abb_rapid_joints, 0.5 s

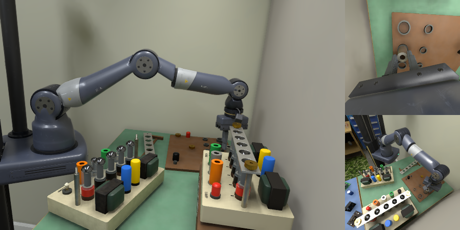R joints 25 69 27 0 83 75, 660 -282 872, 0 -1 -100, -99 17 0, 28. Torso joints 449. Base. Camera 33 -991 1255, 44 85 -29, 89 -44 7
MoveAbsJ [25.0,69.0,27.3,-0.5,83.2,74.6], vmax, fine, tool0;
g_MoveTo 28.2;
Set_torso [448.8];
Set_base [0.0,0.0,0.0];

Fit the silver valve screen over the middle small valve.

MoveAbsJ [25.0,68.7,27.0,-0.5,83.9,74.6], vmax, fine, tool0;
g_MoveTo 27.1;
Set_base [0.1,0.2,0.0];
